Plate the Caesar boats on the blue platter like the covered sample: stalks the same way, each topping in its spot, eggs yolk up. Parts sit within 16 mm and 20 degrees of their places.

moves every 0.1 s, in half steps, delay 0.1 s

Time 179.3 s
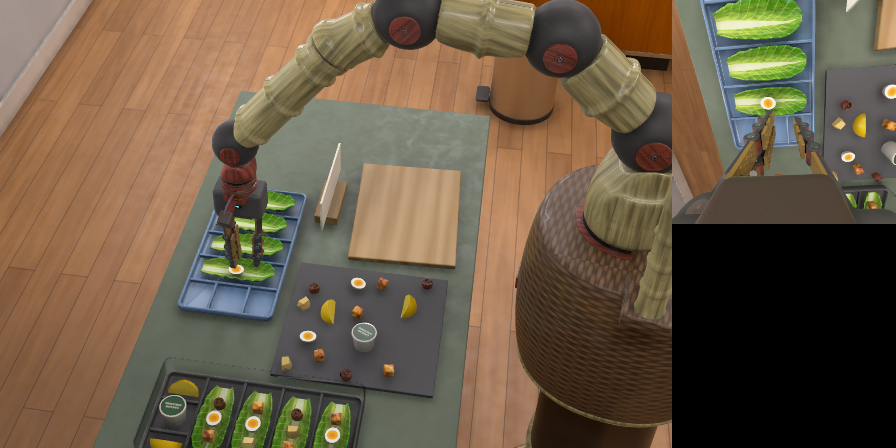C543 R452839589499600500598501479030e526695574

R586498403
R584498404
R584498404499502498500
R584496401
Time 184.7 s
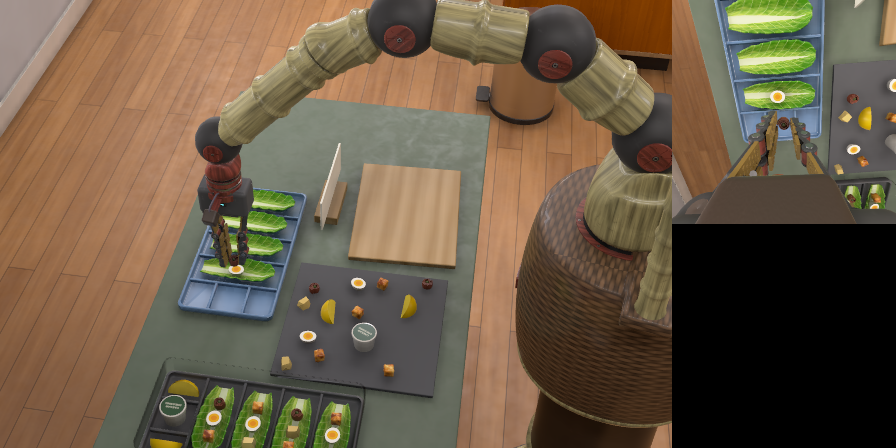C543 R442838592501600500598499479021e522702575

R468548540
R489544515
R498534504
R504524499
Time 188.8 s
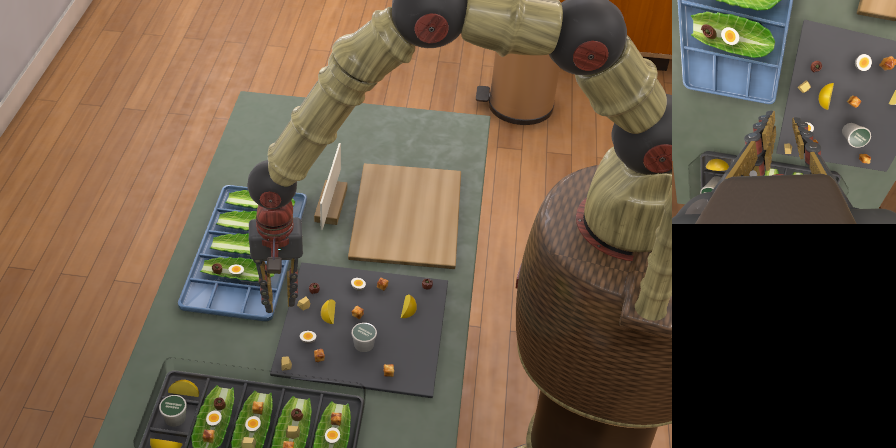C543 R469839561500600501600500508028e531685558

R572500424499484498500
R555512441499488498500
R537524464499492498500
R517520486
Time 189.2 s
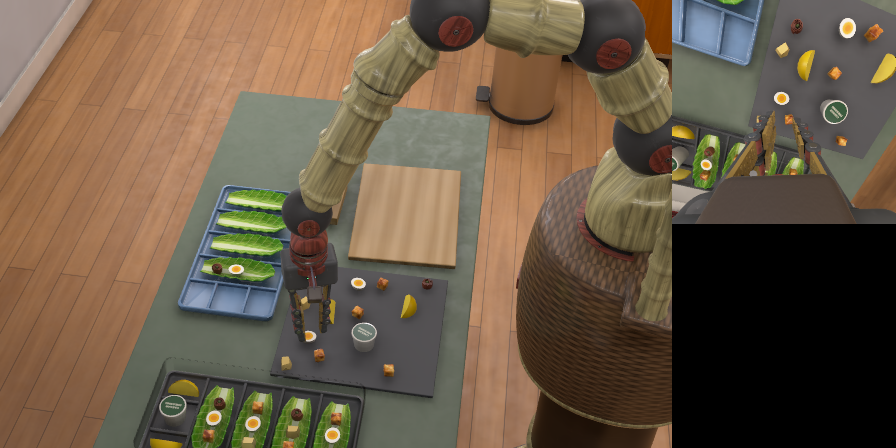C543 R483840545500600501598500518028e536680549

hold
R501496502
hold
hold
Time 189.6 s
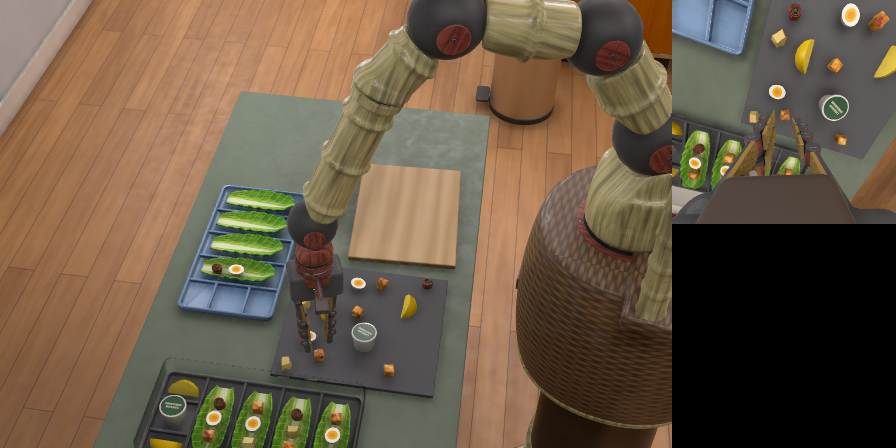C543 R484843544501600501598499520028e535682548

hold
R501510502
R501524502
R504534502
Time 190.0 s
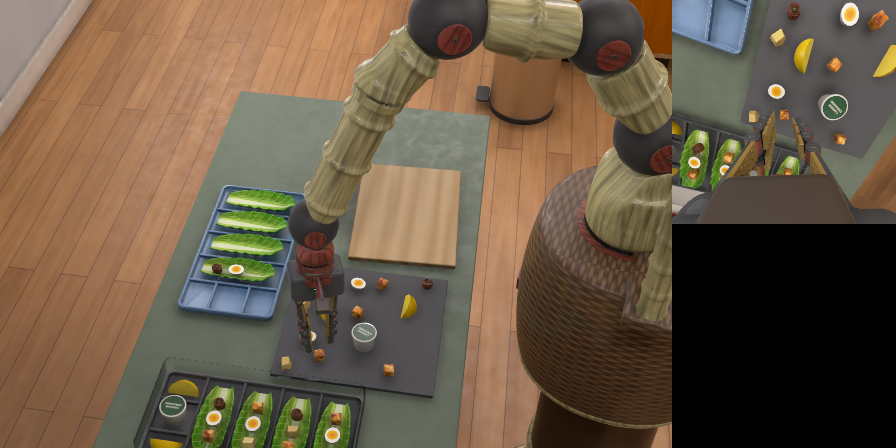C543 R485844543500600501598499520028e535683548

R501532502
R503526500
R503518500
R504510502
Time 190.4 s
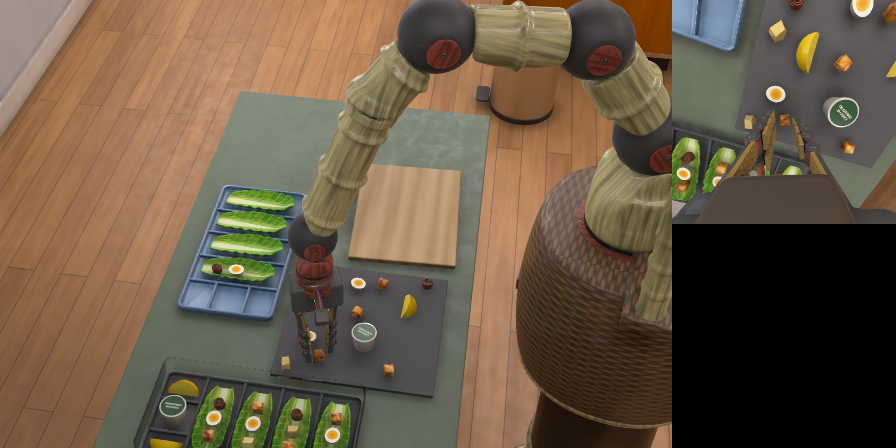C543 R485851543501600500598499520028e532688547

R504504502
hold
R503498500
hold
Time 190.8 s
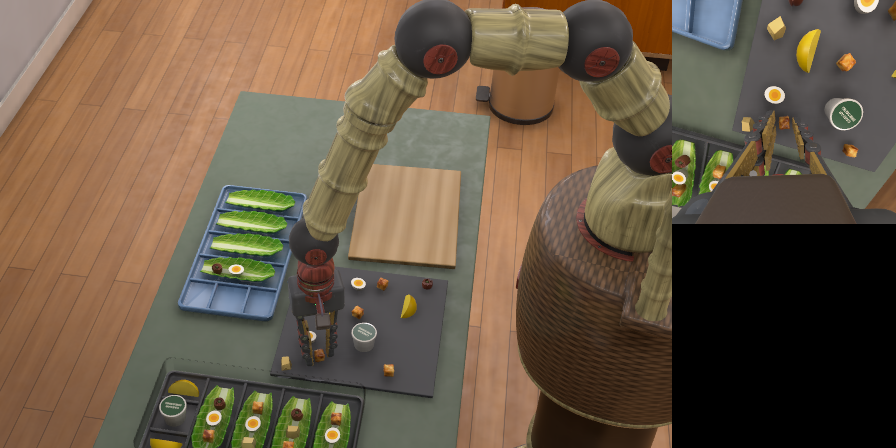C543 R485853543501600500598499520028e531690547

hold
R501496502500500500489
hold
hold
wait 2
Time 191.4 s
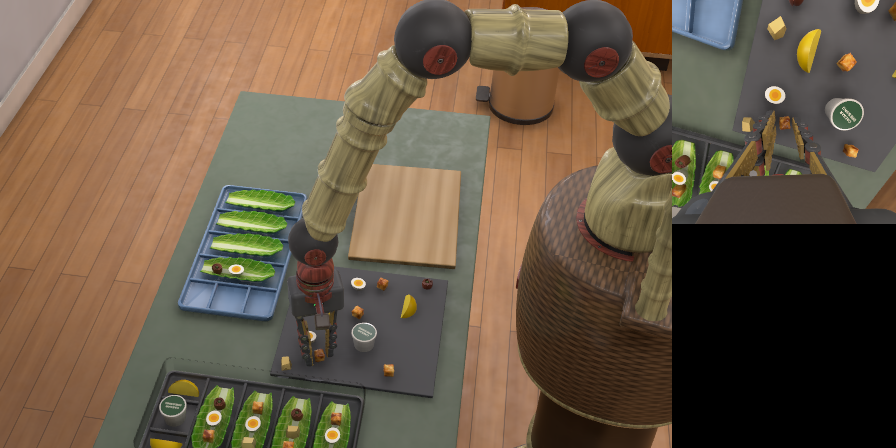C543 R485853544501600501598499520026e531690547

hold
R503486500498500501497
R503468500
R498450507
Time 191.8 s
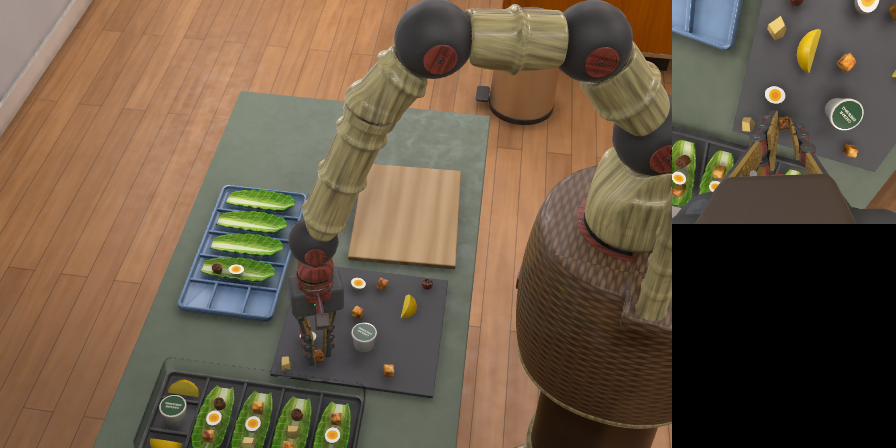C543 R485853543501600500598499520018e531689547

R493438519500504500500
R479442541500508500500
R463456568500514500500
R452476586502518499500
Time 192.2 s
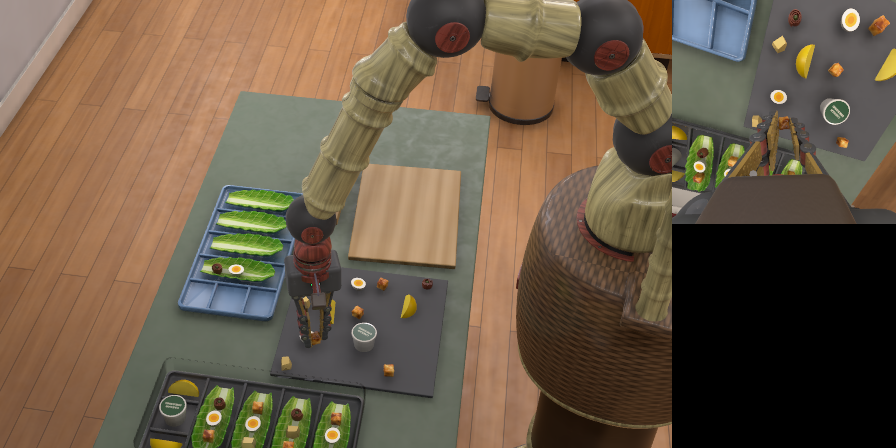C543 R483842547500600500599500517018e535682550

R445488593502522499500
R443494594500522500500
R446498594501522502500
R449496595501520502500
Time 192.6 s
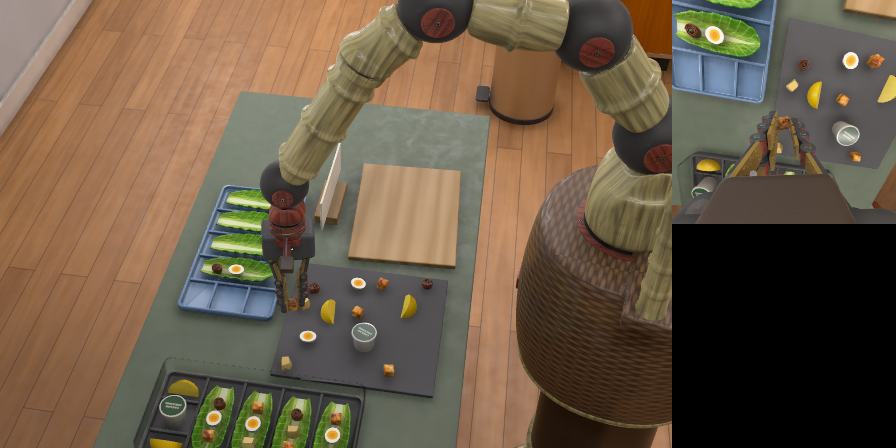C543 R473839563501600500600499505018e532684561

R449496595501520502500
R446498594501520502500
R449506592501520502500
R457518577501518502500
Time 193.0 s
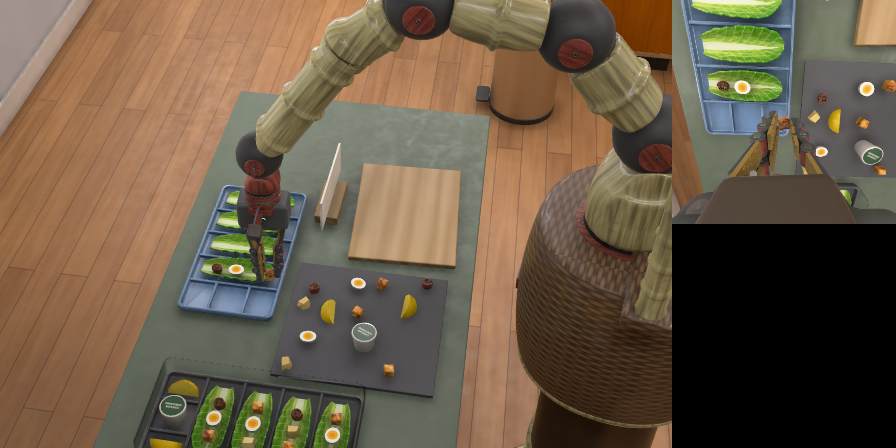C543 R460839585501600500599499488018e528691572

R472534554501512502500
R486542530501506502500
R496540511
R501528502
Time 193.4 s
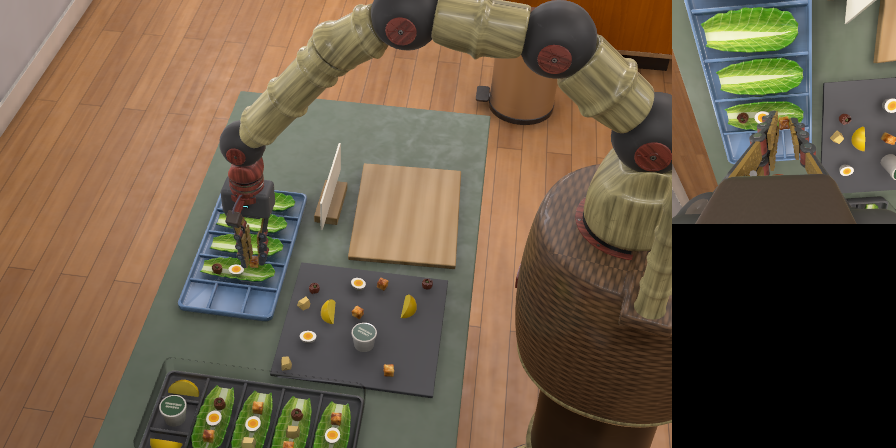C543 R453846597501600499598499479018e524701579

R504520499501500502500
R503512500
R503508500
R503502500
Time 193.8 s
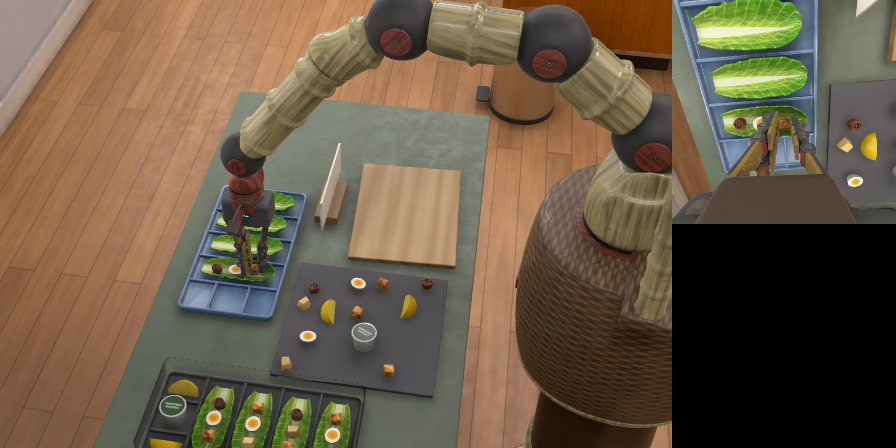C543 R453851597500600500598500479018e522705580

hold
hold
R503496500500500500504
hold
hold
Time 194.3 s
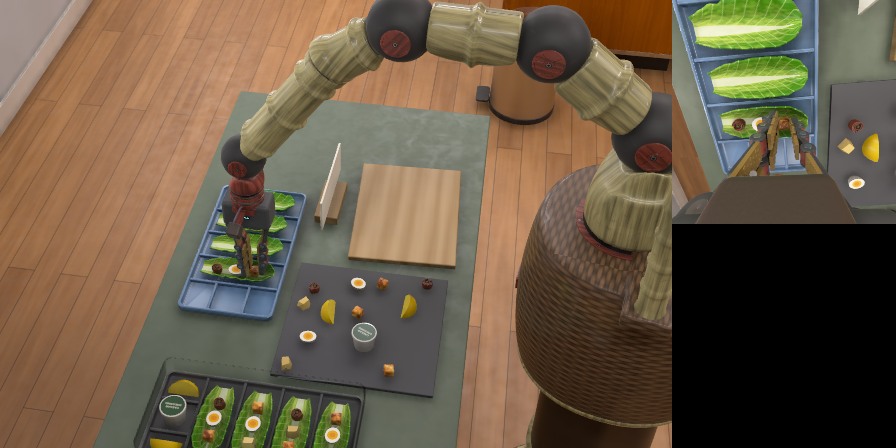C543 R453852597500600500598500479018e522705580

hold
hold
hold
hold
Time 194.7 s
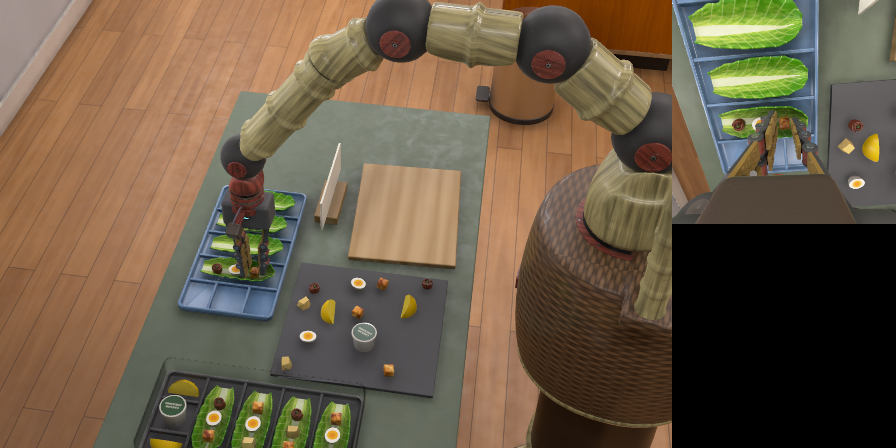C543 R453852597500600500598500479022e522705580

R504478502500500500517
R504458499
R508440491
R521438475
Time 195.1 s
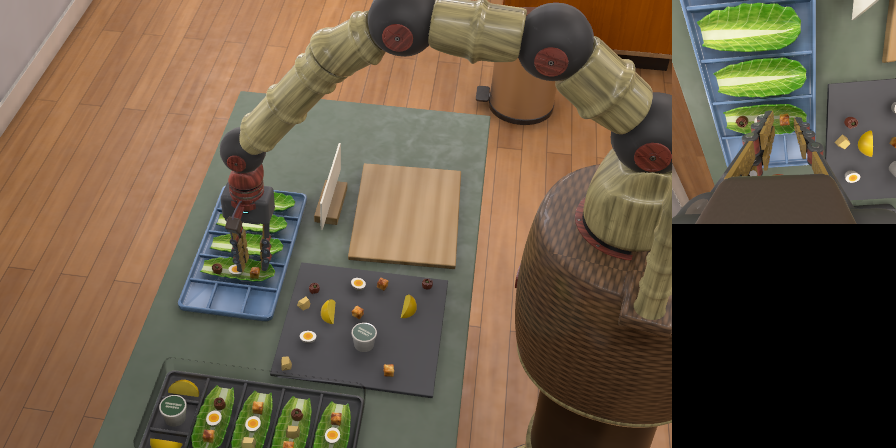C543 R453847597500600500598500479037e523702579

R536450449
R550472425500502500500
R556490411
R558494410
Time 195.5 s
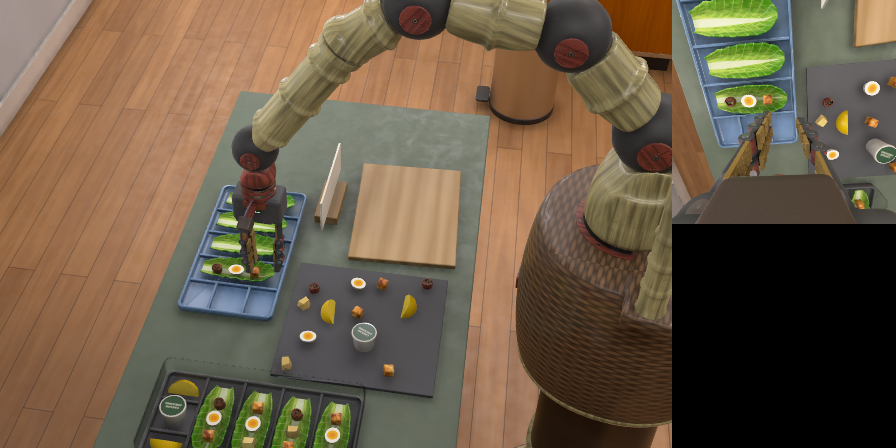C543 R459839588500600501598500478039e528691573

R561496410
R561498410
R559496412499502498500
R556498417
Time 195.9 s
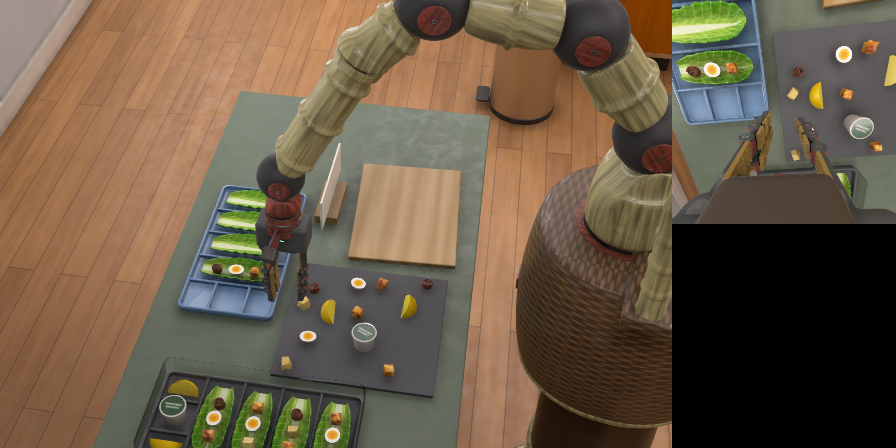C543 R472839566500600501598501478039e532684563

R543512439
R529526463
R513522484
hold
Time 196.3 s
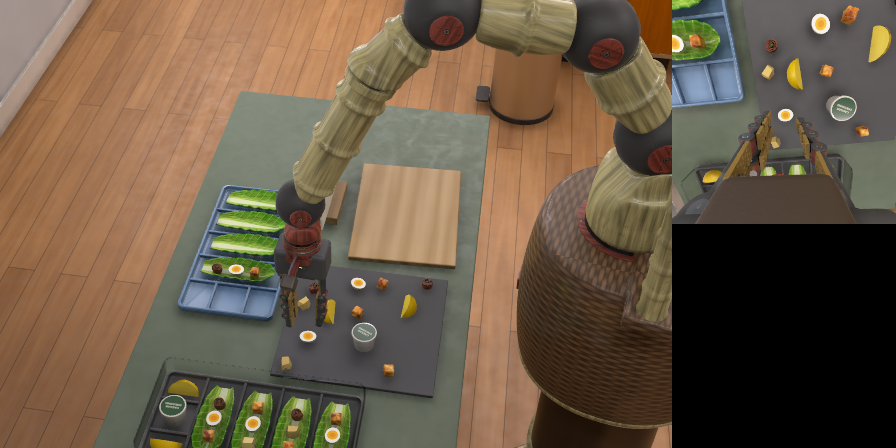C543 R479843555500600501597500477039e534683555

hold
hold
R504512502500488500500
R503528503500476500500
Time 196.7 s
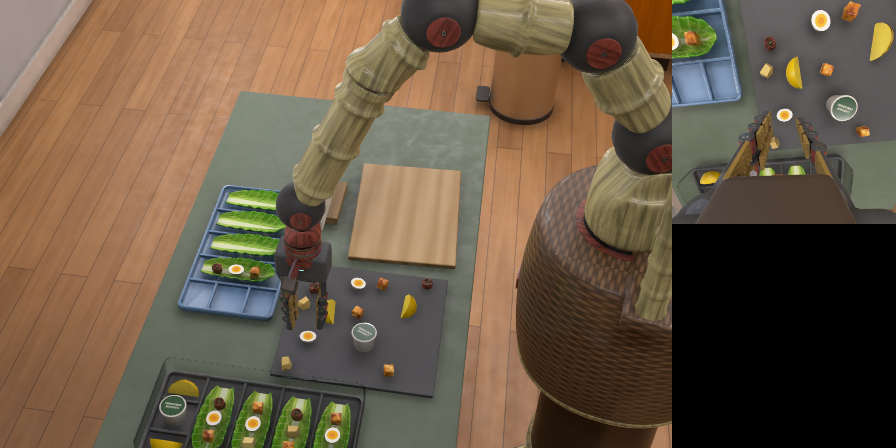C543 R479843554500600500598500478039e533684554

R503540503500480500500
R500536503
R503528503
R504518502
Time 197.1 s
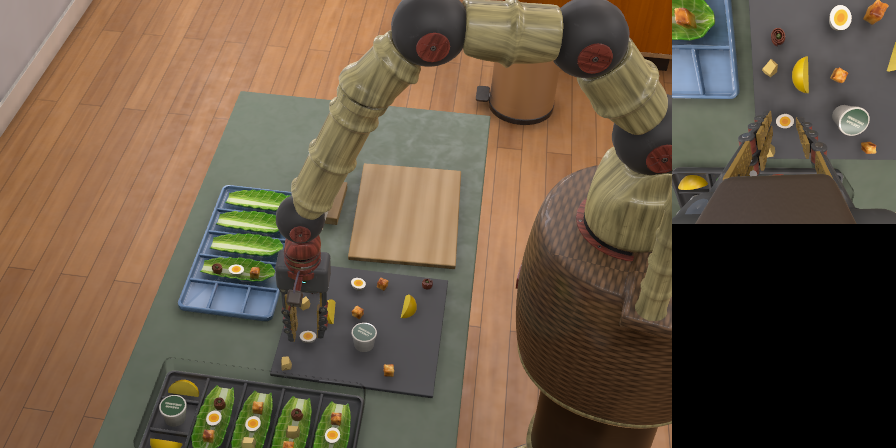C543 R479852555501600501599499489039e530690555

R504510502
R503504500
hold
hold
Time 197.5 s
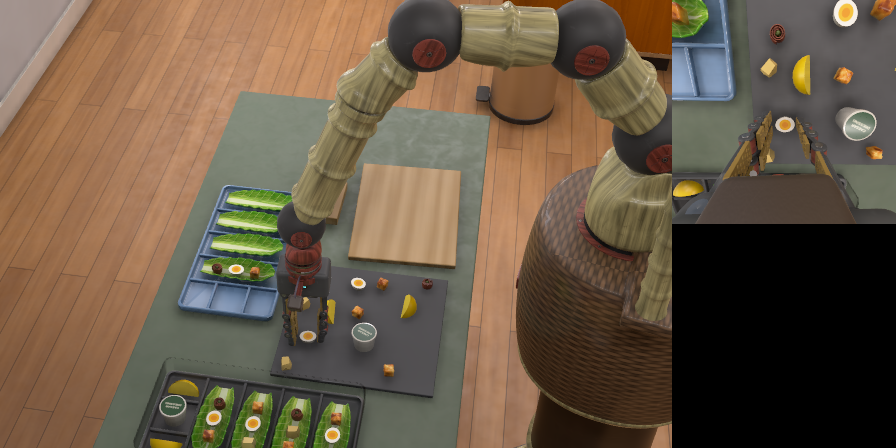C543 R479854555500600501599500489039e529692555

hold
R503496500500500500489
hold
hold
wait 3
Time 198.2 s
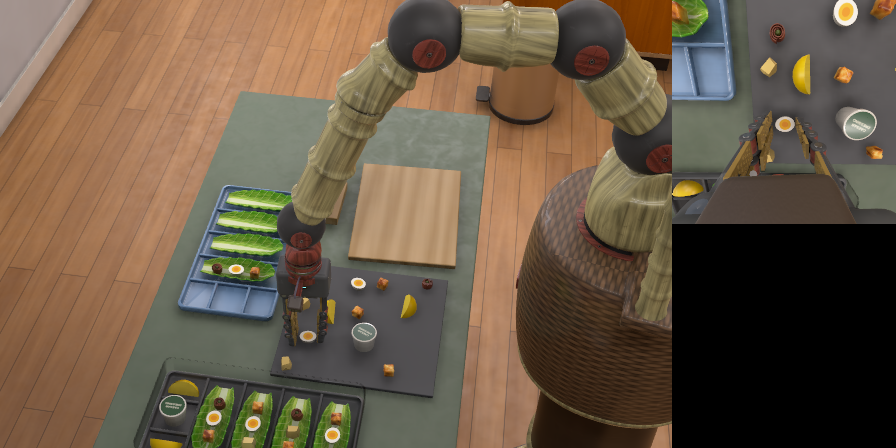C543 R479854555500600501599500489035e529692555

hold
hold
R503486503
R503470503
R498450510
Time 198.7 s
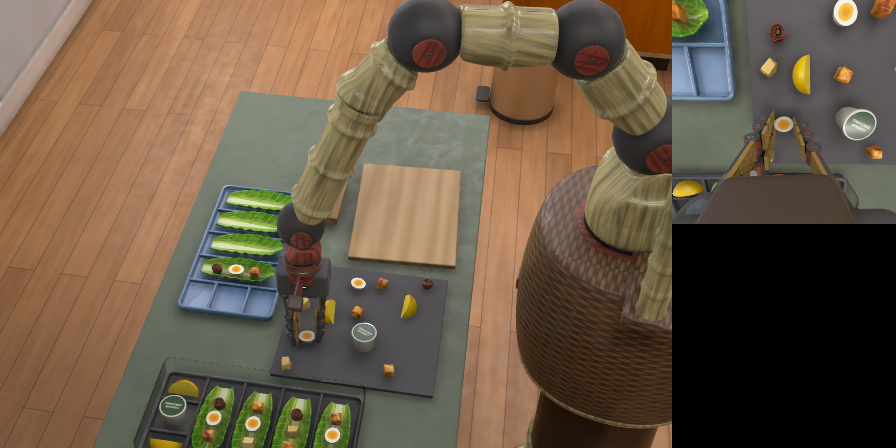C543 R479854555500600501599500489029e529692555

R493438519
R477438545
R462450576500502500500
R450468599
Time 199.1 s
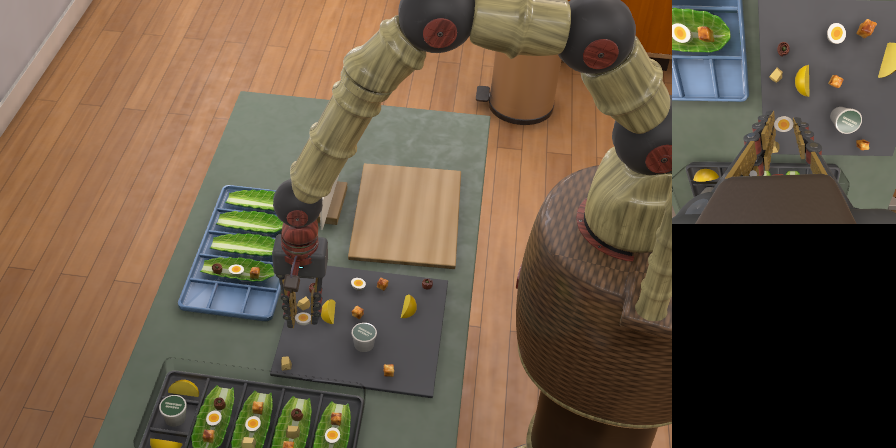C543 R477843559500600501599500489029e533685557

R445484609499504498500
R446496610
R444496611501502502500
R445496608501502502500
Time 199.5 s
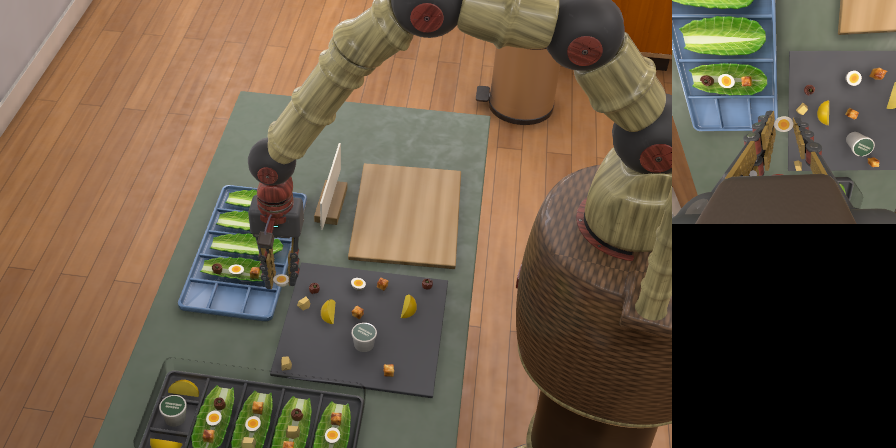C543 R466839580501600500599499486029e530688570

R447494609501504502500
R446498607
R448506606501502502500
R456520588501502502500
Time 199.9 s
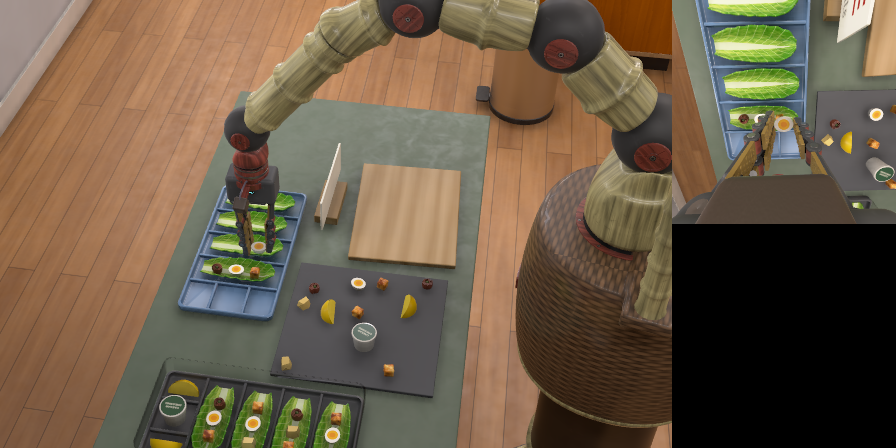C543 R454839603501600500599499484029e526696582

R470536564
R486542533
R496540511
R503530500
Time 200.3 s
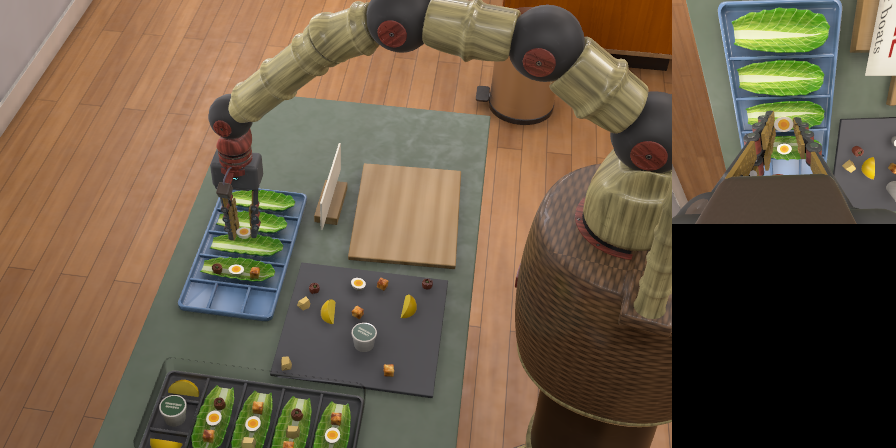C543 R447846617501600499599499483029e523709590

R504522499
R503512500
R503506500
R503502500
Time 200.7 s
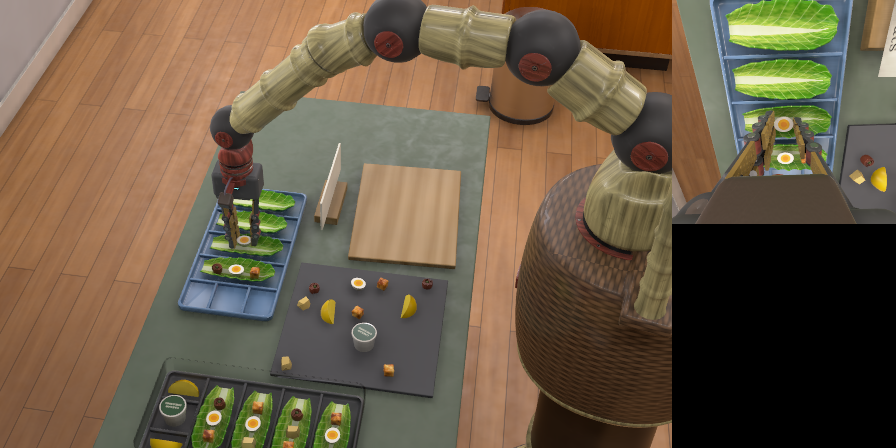C543 R447851617501600500599500484029e522713590

hold
hold
hold
R503496500500502500505
hold
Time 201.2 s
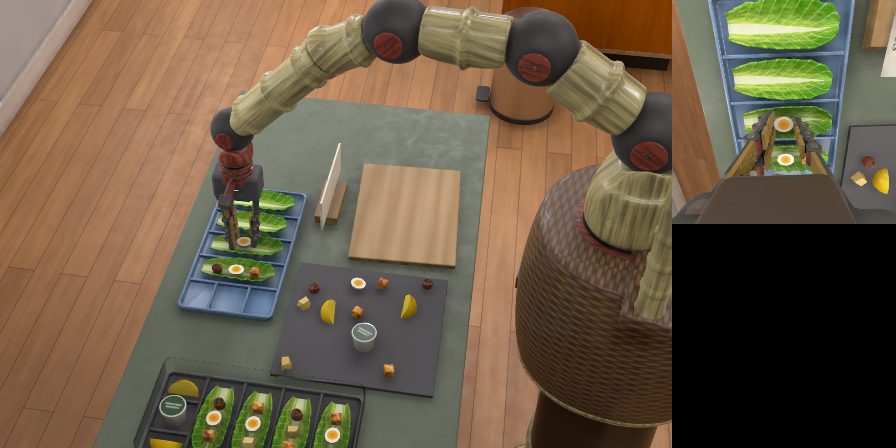C543 R447852617500600500599500483029e522713590

hold
Re488506502
hold
hold
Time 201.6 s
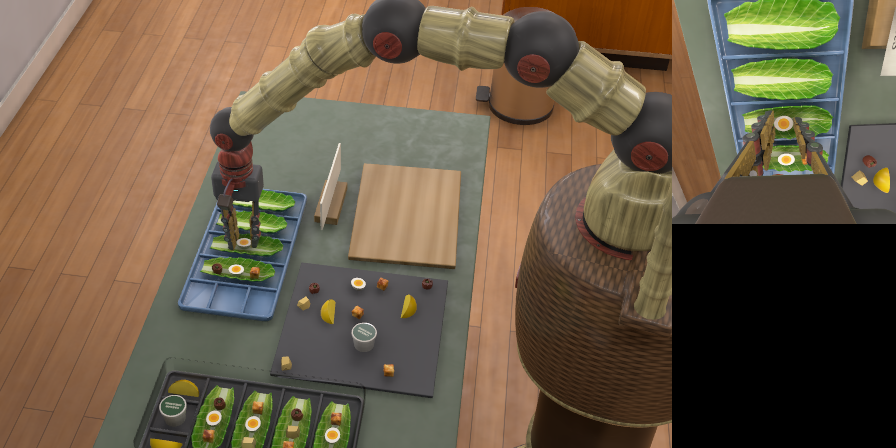C543 R447852617501600500598500483034e521713590

hold
hold
R504478502500500500492
R504458499
R511440491501504502500
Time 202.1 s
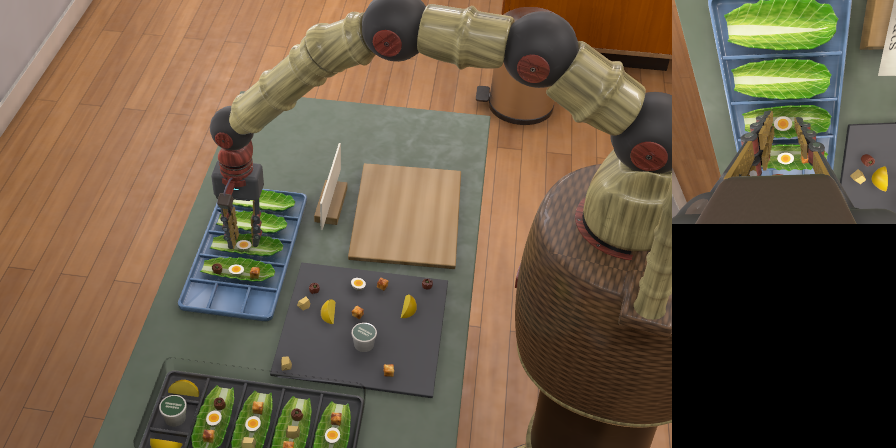C543 R447850617501600500598500483034e521712590

R524438475500512500500
R540450451500526500500
R556468430499538498500
R569488417499546498500
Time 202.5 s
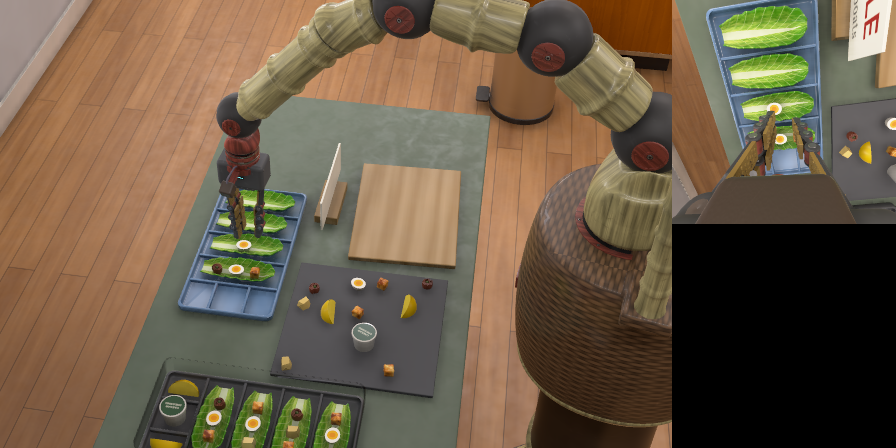C543 R452840610500600501596500470026e525699587

R569494417500548500500
R569498414499548498500
R570498416499546498500
R567496418499546498500
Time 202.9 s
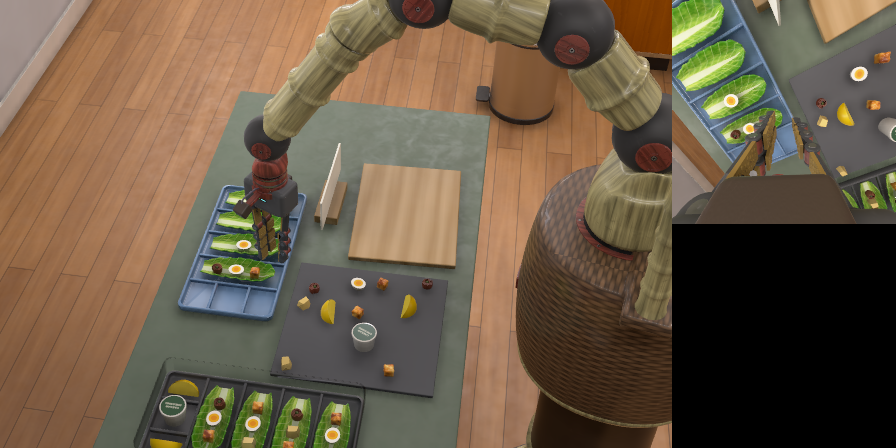C543 R465839592500600501580501440026e530689578

R565500422499544498500
R548512442499532498500
R533526465499520498500
R516522484499510498500
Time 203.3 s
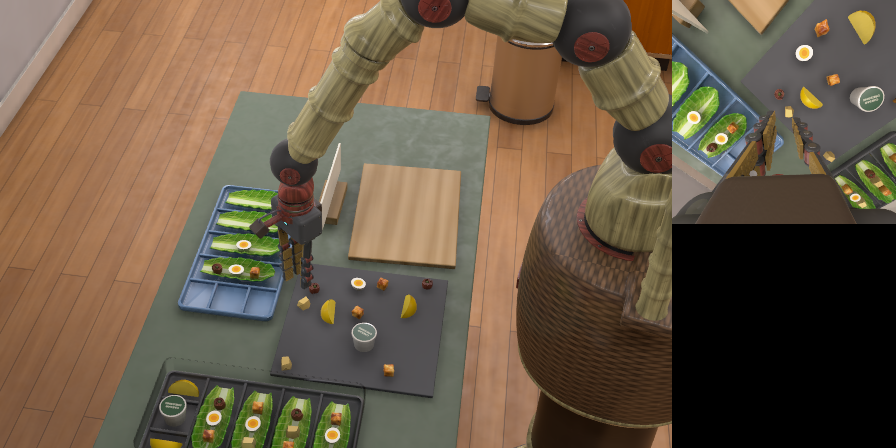C543 R476841578500600501562501421026e533683569

hold
hold
hold
R503512503
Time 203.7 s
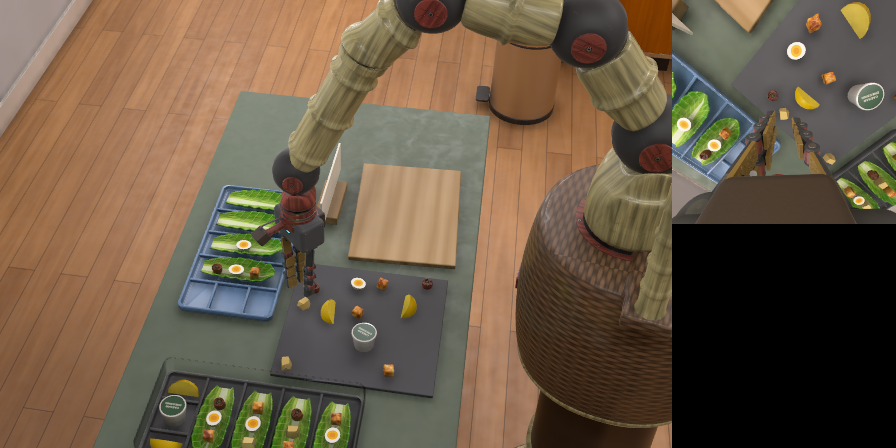C543 R477844577501600500559500420026e532685568

R501528504500502503500
R501540504
R500536503500502500500
R503528503
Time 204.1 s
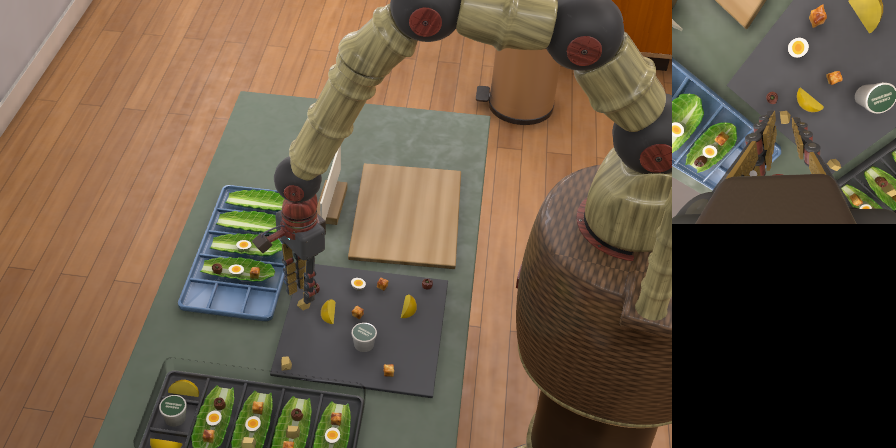C543 R477849577500600500559500419026e530689569

R504520502
R503510500
R503504500
hold
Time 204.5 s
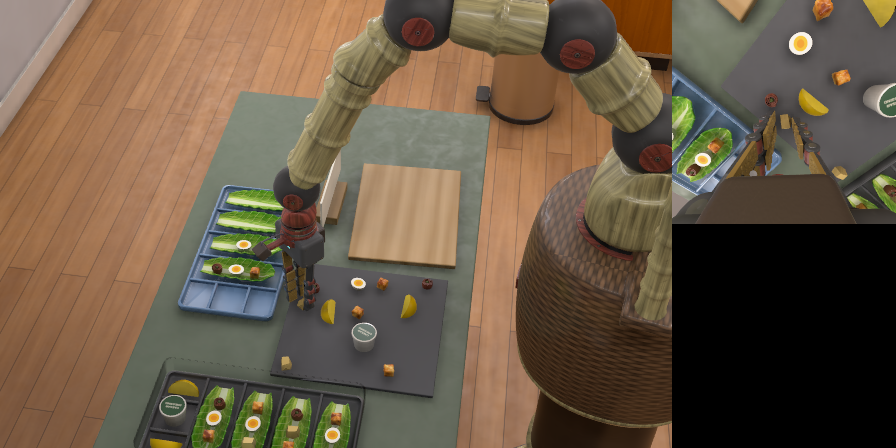C543 R477854577501600500558500419026e528693569

R504498502
hold
hold
R503496500500500500486
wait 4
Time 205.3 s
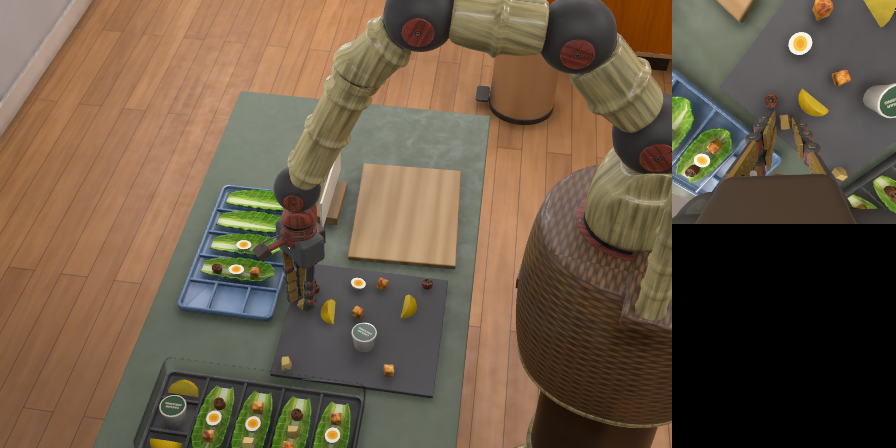C543 R477854577501600500558500419025e528693569

hold
R501494502
R501478502
R501458504498498501496
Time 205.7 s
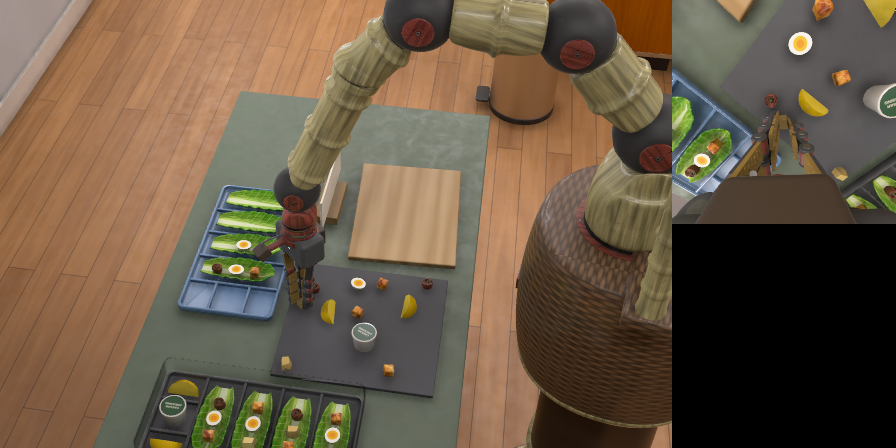C543 R477854577501600500558500419015e528693569

R496442514498492501500
R486436530500482500500
R468444558500466500500
R451456585500452500500
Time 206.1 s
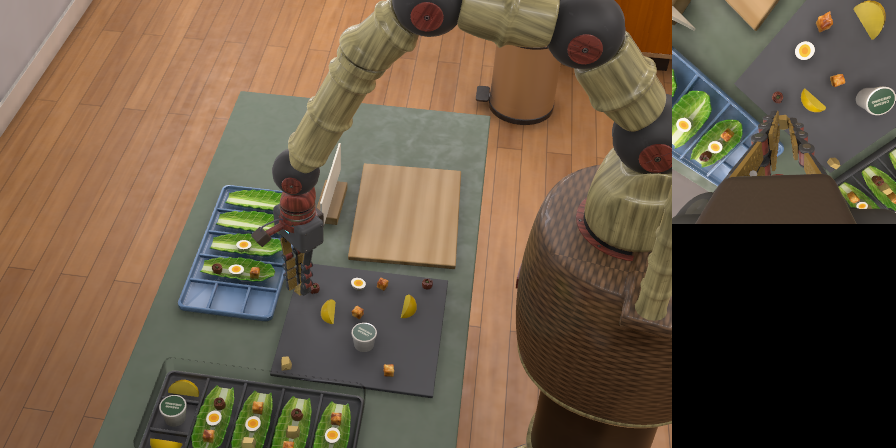C543 R476845580500600500563500423015e532687570

R444478601499442498500
R439490605500440500500
R444504601501440502500
R449510595503444503500
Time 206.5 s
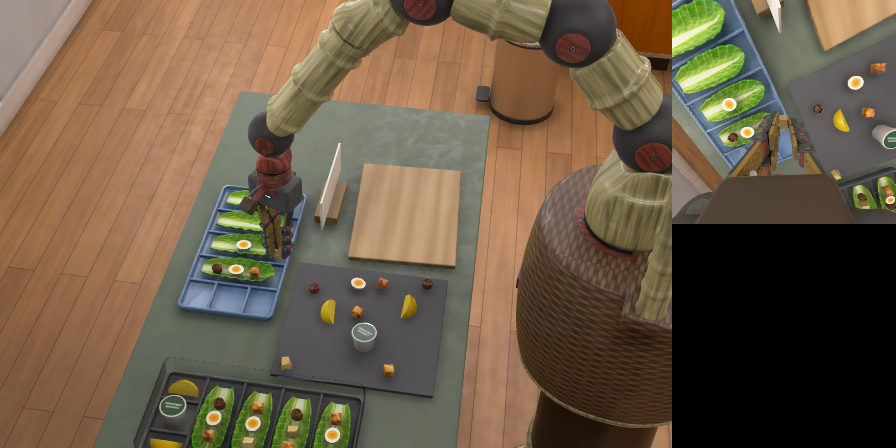C543 R465839599501600499587499451015e530690581

R464526572501456502500
R477538548501472502500
R491544520501486502500
R498536507
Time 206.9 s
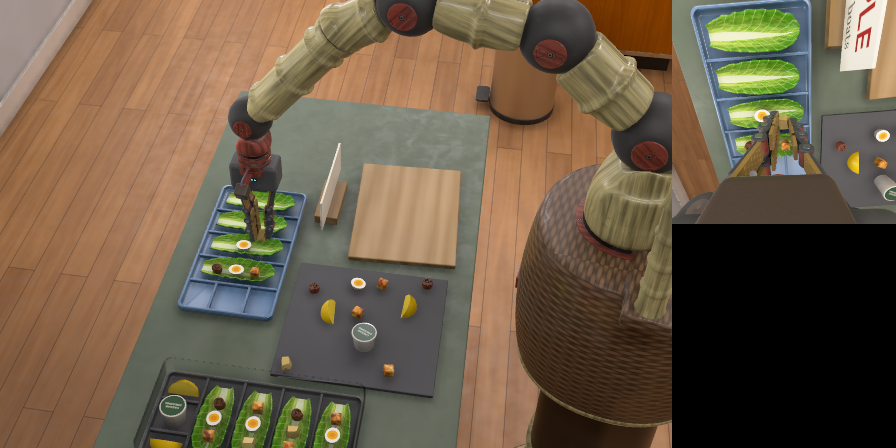C543 R456845614501600499598499481015e526701589

R503526497
R503516497
R504508499
R504504502
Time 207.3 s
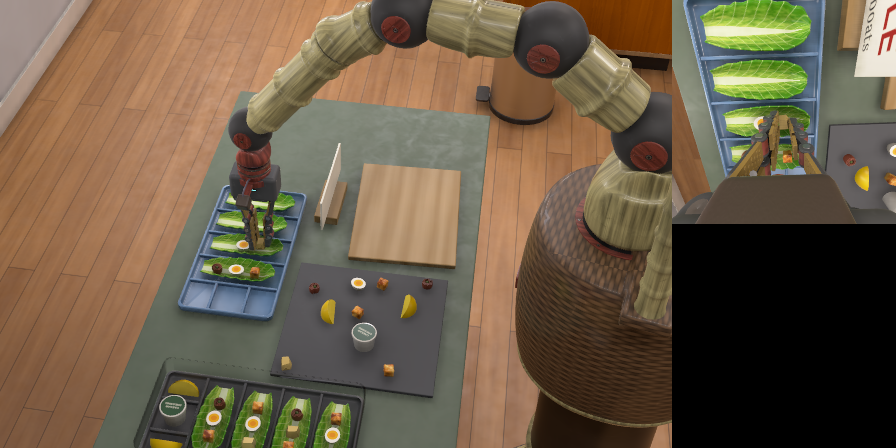C543 R455851615501600500599500483015e524706590

hold
R503498500
hold
hold
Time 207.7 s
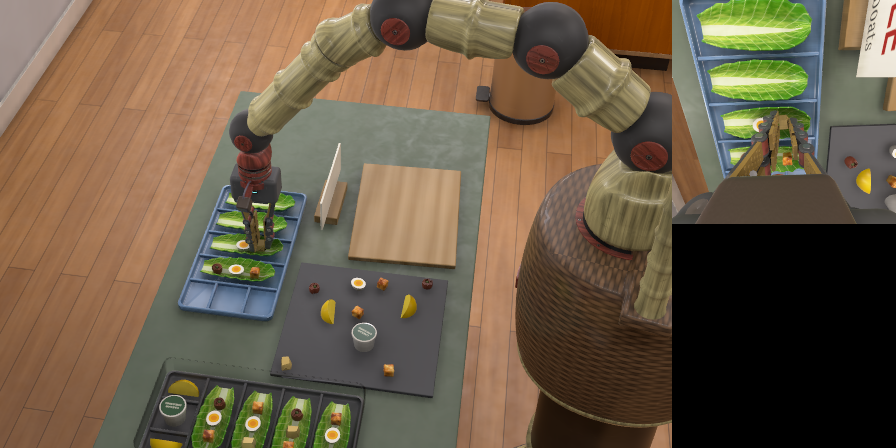C543 R455852615500600500599500483015e524707590

R503496500500500500510
R503496500500500500505
hold
hold
hold
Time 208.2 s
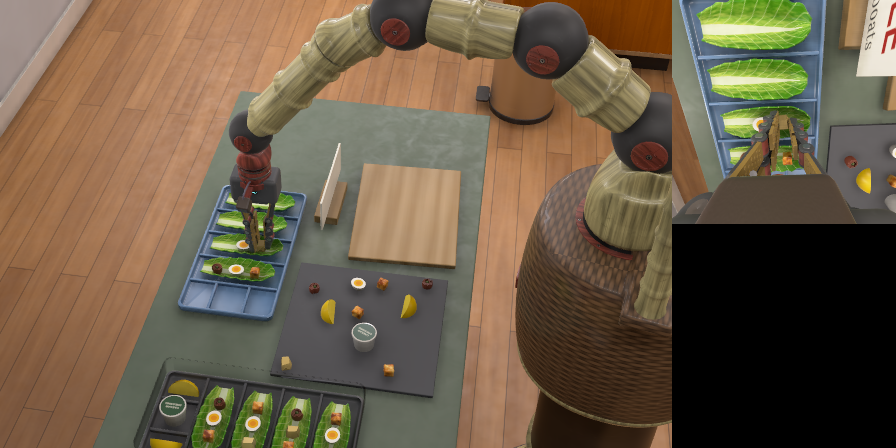C543 R455852615501600500599500483015e524707590

hold
hold
hold
R504478502500500500507
R504458499
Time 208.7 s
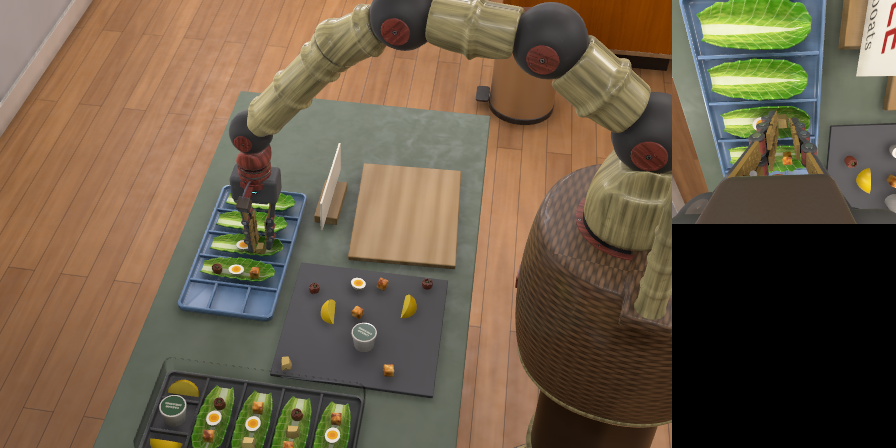C543 R455852615501600500599499483020e524707590

R511440488501492502500
R525438471500482500500
R546450443500464500500
R567470418499448498500
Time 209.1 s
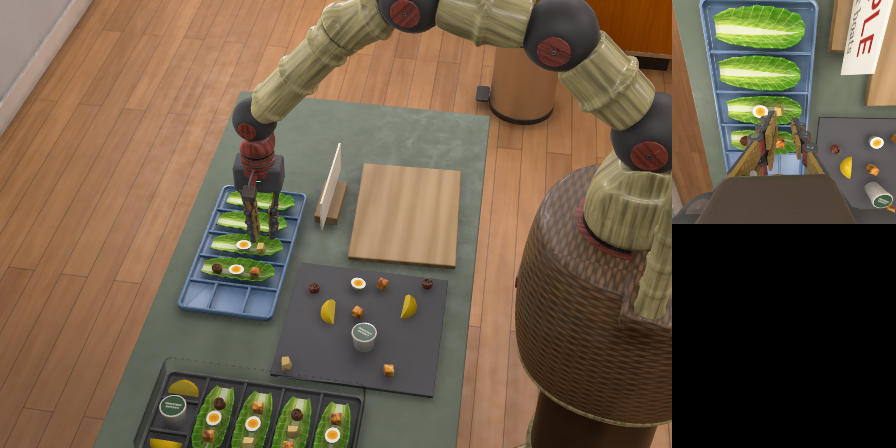C543 R457843612500600501599500489022e527697587

R579488401499438498500
R580494399499434498500
R582498398499434498500
R583498397499434498500
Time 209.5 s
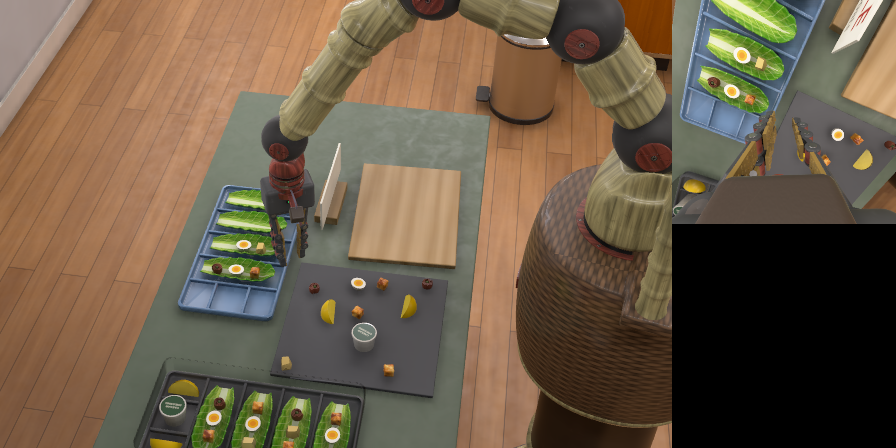C543 R474839591500600501594500535027e533685577

R583498397499434498500
R582498398499434498500
R582498398499434498500
R582496398499434498500
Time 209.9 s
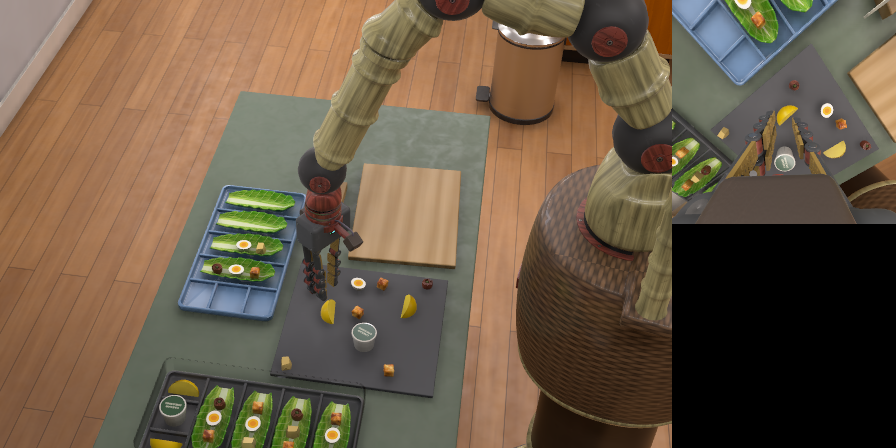C543 R490839570500600501568499573027e538678565

R582496398499434498500
R582498398499436498500
R582498401499436498500
R574500407497440500500
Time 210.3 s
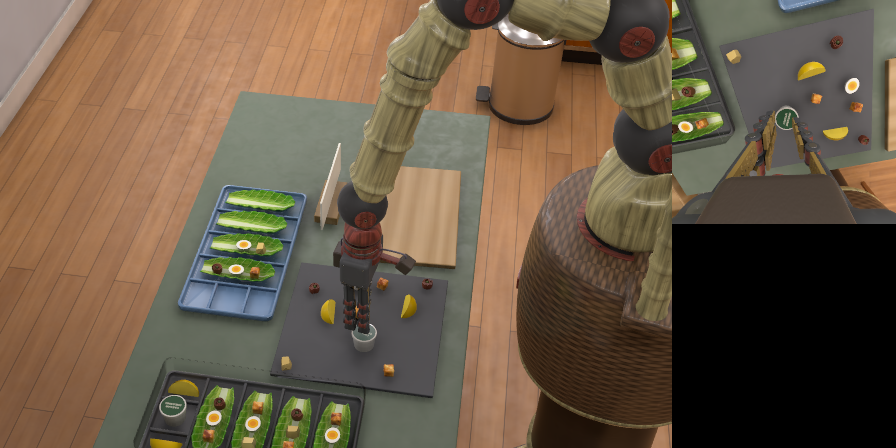C543 R506839548500600502528498596027e544673552

R556514430496454498500
R537526457497472497500
R517522483499488498500
R506508495
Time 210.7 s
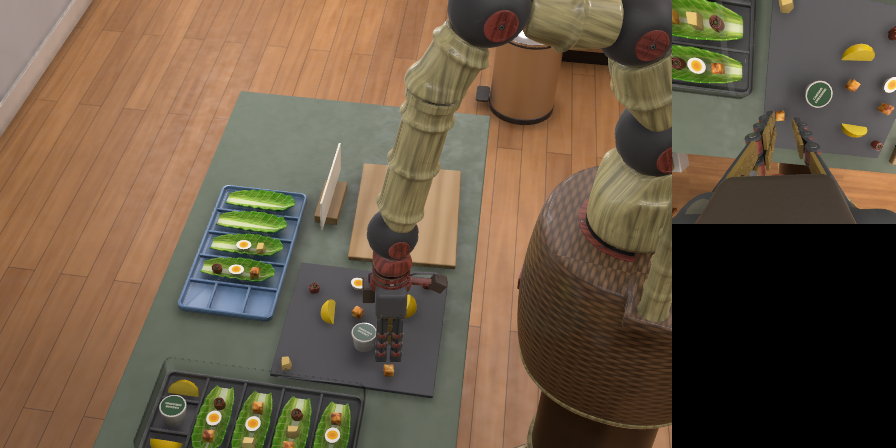C543 R516843535500600501499499600027e547673541

Re482502500
hold
hold
R503510497500502500500
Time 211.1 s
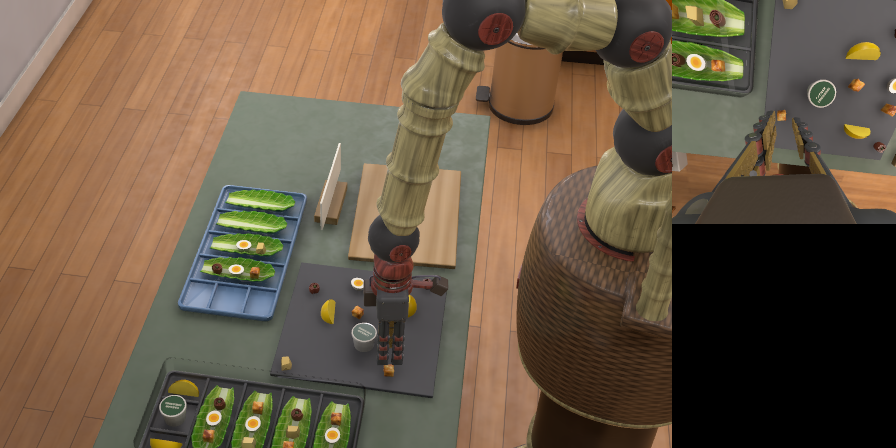C543 R517843535500600501499499600027e545674540

R505524496500506500500
R505534496
R502532499
R504526502
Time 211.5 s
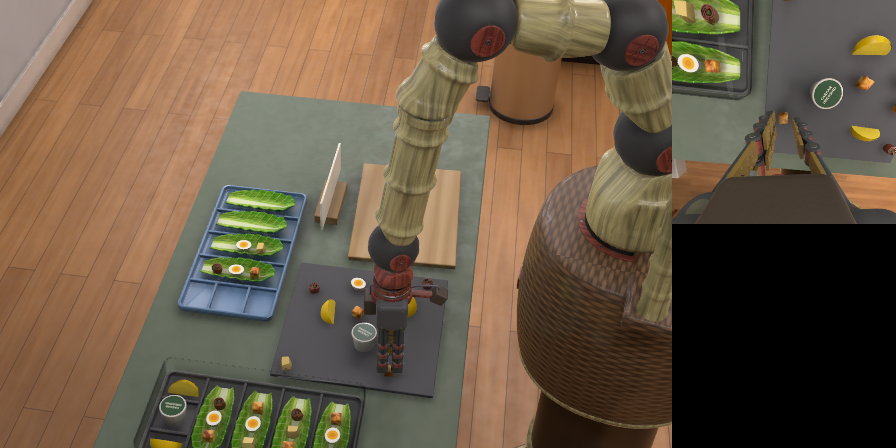C543 R517849534500600501502499600027e543678539

R504518502
R504510502
R503504500
hold
